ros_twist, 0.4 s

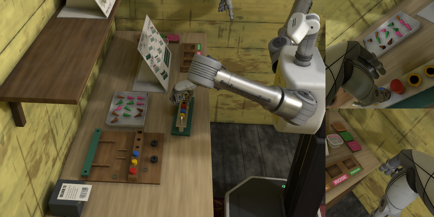R 346 -611 331, 0 0 -100, 42 -91 0, 104, tips 9 -10 133, 25 112 135, 7 113 135, -11 113 131. L 537 -58 117, 0 -2 -100, -100 -5 0, 32, tips 14 -25 134, 26 -73 136, 6 -74 135, -11 -46 61. Base. Camera 447 1370 1189, 10 -78 -61, -99 -12 0

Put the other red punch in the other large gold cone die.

right_twist: {linear: {x: 0.000, y: 0.002, z: 0.001}, angular: {x: 0.00, y: 0.00, z: 0.00}}
right_gripper: {position: 0.104}
right_thumb: {thumb_x: 0.000, thumb_y: 0.000, thumb_z: 0.000}
right_index: {index_x: 0.000, index_y: 0.000, index_z: 0.000}
right_middle: {middle_x: 0.000, middle_y: 0.000, middle_z: 0.000}
right_ring: {ring_x: 0.000, ring_y: 0.000, ring_z: 0.000}
left_twist: {linear: {x: 0.088, y: 0.208, z: 0.019}, angular: {x: 0.00, y: 0.00, z: 0.02}}
left_gripper: {position: 0.043}
left_thumb: {thumb_x: -0.001, thumb_y: 0.000, thumb_z: 0.000}
left_index: {index_x: 0.000, index_y: -0.003, index_z: 0.000}
left_middle: {middle_x: 0.000, middle_y: -0.004, middle_z: 0.000}
left_ring: {ring_x: 0.003, ring_y: 0.001, ring_z: 0.012}
cmd_vel: {linear: {x: 0.000, y: 0.000}, angular: {z: 0.000}}
